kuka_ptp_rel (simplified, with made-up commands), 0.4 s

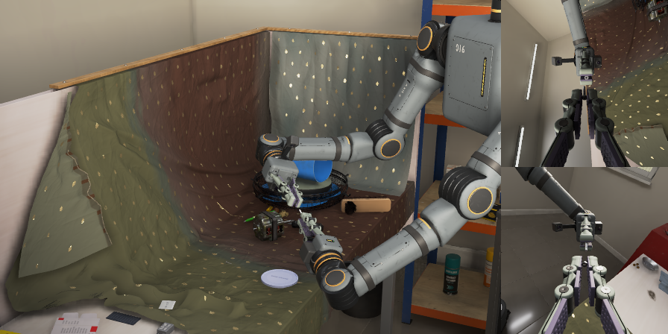R joints 15 16 80 91 -90 77, 513 -106 289, 7 96 -26, 95 1 30, 6. L joints 33 0 30 101 -99 136, 521 -10 269, -6 -97 24, 29 -25 -92, 6. Torso joints 851. Camera 1111 1415 906, -29 -90 -31, -95 31 -1

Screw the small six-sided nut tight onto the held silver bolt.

R: PTP_REL {A1 0.35, A2 -1.56, A3 -0.63, A4 -1.25, A5 0.00, A6 -0.20}
R: GRIP(0.0)
L: PTP_REL {A1 0.14, A2 -0.01, A3 -0.26, A4 -0.02, A5 -0.01, A6 -0.11}
L: GRIP(0.0)
